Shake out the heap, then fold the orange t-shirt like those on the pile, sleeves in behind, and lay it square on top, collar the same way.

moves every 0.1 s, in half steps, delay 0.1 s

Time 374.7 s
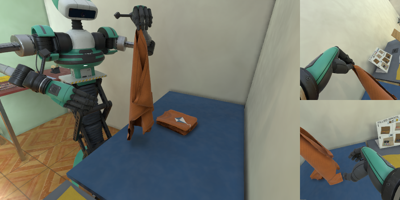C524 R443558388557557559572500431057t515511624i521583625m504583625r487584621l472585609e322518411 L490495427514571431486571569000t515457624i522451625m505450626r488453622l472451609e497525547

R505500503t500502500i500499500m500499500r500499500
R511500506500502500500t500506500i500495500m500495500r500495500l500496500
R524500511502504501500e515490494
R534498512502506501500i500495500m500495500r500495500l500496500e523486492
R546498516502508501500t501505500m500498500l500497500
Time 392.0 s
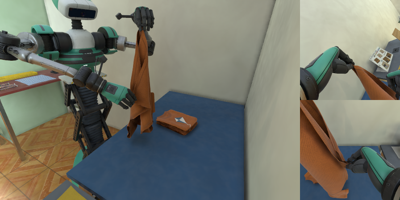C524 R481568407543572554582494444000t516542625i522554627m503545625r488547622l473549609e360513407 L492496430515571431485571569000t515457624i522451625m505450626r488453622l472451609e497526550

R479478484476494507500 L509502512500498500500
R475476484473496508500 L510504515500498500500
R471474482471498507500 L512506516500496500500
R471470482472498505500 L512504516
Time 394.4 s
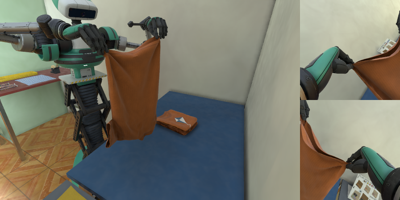C524 R460513395564575483570434473000t516542625i522555627m503545625r488547622l473549609e327499411 L510504448524571434476571566000t515457624i522451625m505450626r488453622l472451609e496529571

R502470508491500495500 L507502508500498500500
R502472508493500496500 L506502506500498500500
R502478508495502497500 L504502505500498500500
R502482505496502498500 L504500505
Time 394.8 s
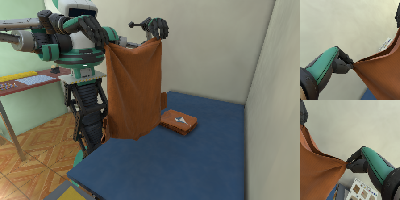C524 R460507396567571478567430476000t516542625i522555627m503545625r488547622l473549609e327498411 L511505450525571434475571566000t515457624i522451625m505450626r488453622l472451609e496529573

R502488505496500498500
R501492503 L501500503
hold
hold
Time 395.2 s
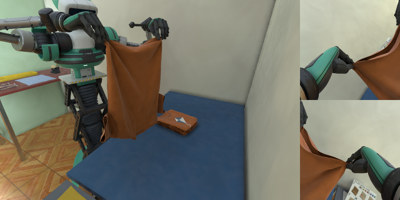C524 R461505397567571477567429477000t516542625i522555627m503545625r488547622l473549609e328498411 L512505450525571434475571566000t515457624i522451625m505450626r488453622l472451609e496529573

hold
hold
hold
hold
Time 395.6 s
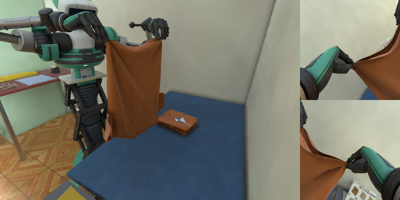C524 R461505397567571477567429477000t516542625i522555627m503545625r488547622l473549609e328498411 L512505450525571434475571566000t515457624i522451625m505450626r488453622l472451609e496529573

hold
hold
hold
hold
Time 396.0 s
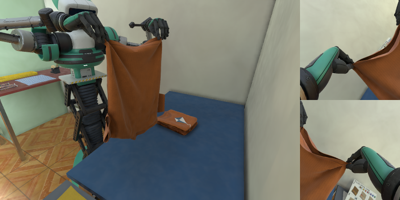C524 R461505397567571477567429477000t516542625i522555627m503545625r488547622l473549609e327498411 L512505450525571434475571566000t515457624i522451625m505450626r488453622l472451609e496529573

hold
hold
hold
hold
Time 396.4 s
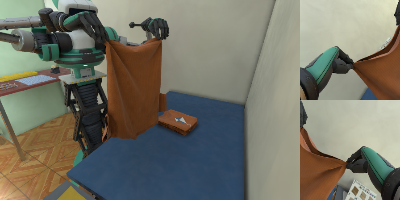C524 R461505397567571477567429477000t516542625i522555627m503545625r488547622l473549609e327498411 L512505450525571434475571566000t515457624i522451625m505450626r488453622l472451609e496529573

hold
hold
hold
hold
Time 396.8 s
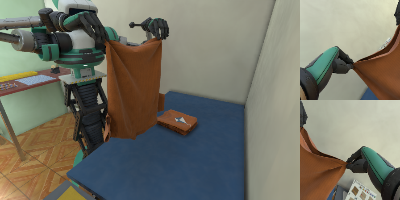C524 R461505397567571477567429477000t516542625i522555627m503545625r488547622l473549609e327498411 L512505450525571434475571566000t515457624i522451625m505450626r488453622l472451609e496529573

hold
hold
hold
hold
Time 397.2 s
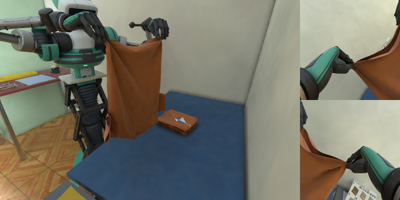C524 R461505397567571477567429477000t516542625i522555627m503545625r488547622l473549609e327498411 L512505450525571434475571566000t515457624i522451625m505450626r488453622l472451609e496529573

hold
hold
hold
hold
hold
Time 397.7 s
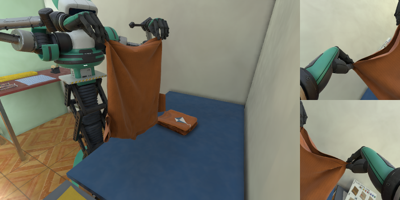C524 R461505397567571477567429477000t516542625i522555627m503545625r488547622l473549609e327498411 L512505450525571434475571566000t515457624i522451625m505450626r488453622l472451609e496529573

hold
hold
hold
hold
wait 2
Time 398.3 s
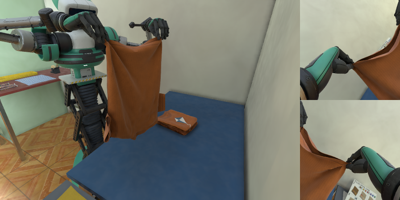C524 R461505397567571477567429477000t516542625i522555627m503545625r488547622l473549609e327498411 L512505450525571434475571566000t515457624i522451625m505450626r488453622l472451609e496529573

hold
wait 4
B502496503
B506487510
B512474520
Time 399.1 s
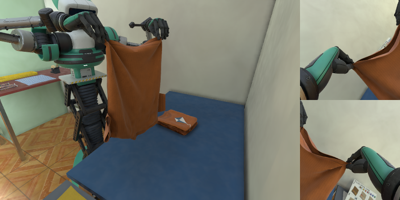C524 R461505397567571477567429478000t516542625i522555627m503545625r488547622l473549609e328498409 L512505451526571434474571566000t515457624i522451625m505450626r488453622l472451609e495529573

B519461530
B524450538
B528443543
B529441545
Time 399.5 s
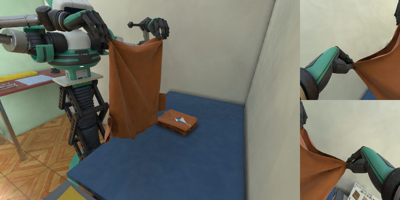C524 R466505387569571483569429484000t516542625i522554627m503545625r488547622l473549609e333498385 L512505445531571436469571563000t515457624i522451625m505450626r488453622l472451609e483529564

B529443545
B527447542
B523455535
B517465527
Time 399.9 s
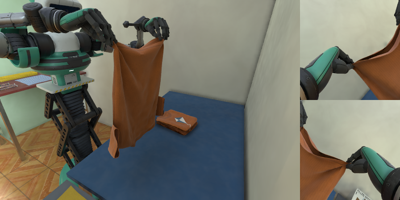C524 R475505373570571492570429492000t516542625i522554627m503545625r488547622l473549609e343498356 L513505436539571441461571559000t515457624i522450625m505450626r488453622l472451609e471529552

B510479517
hold
hold
hold
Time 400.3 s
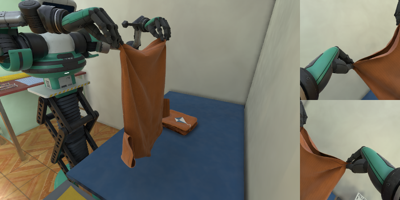C524 R479506367571571495570429494000t516542625i522554627m503545625r488547622l473549609e346498349 L514505432541571443459570558000t515457624i522450625m505450626r488453622l472451609e468529549

hold
hold
hold
hold
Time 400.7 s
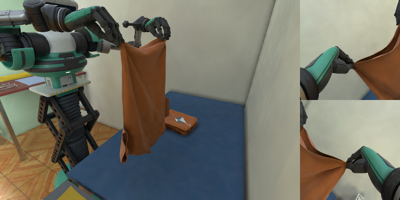C524 R479505370571571495570429495000t516542625i522554627m503545625r488547622l473549609e346498350 L515505434541571442459571558000t515457624i522450625m505450626r488453622l472451609e468529549

hold
hold
hold
hold
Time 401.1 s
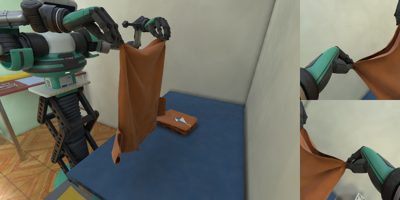C524 R478505370571571495570429495000t516542625i522554627m503545625r488547622l473549609e346498350 L514505434541571442459571558000t515457624i522450625m505450626r488453622l472451609e468529549

hold
hold
L500498500
R499498502e500506500 Le504506497
